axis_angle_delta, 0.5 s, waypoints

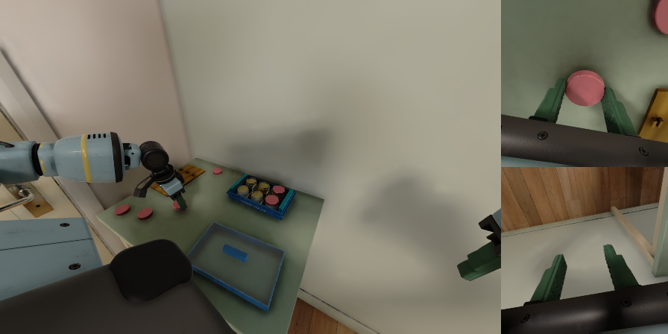R 496 -127 542, 14 4 -99, -24 97 0, 50. L 348 550 366, 15 -1 -99, 5 100 0, 47. Base. Head 41 32. Camera 182 59 801, 64 56 -53, 66 -75 0

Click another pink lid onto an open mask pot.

right position: 0.0 0.0 0.0
left position: 6.7 -6.1 4.0; rotation: -0.69 0.71 -0.14 0.3; gripper: 3.7
base: 0.0 0.0 0.0
head: 0.1 0.0
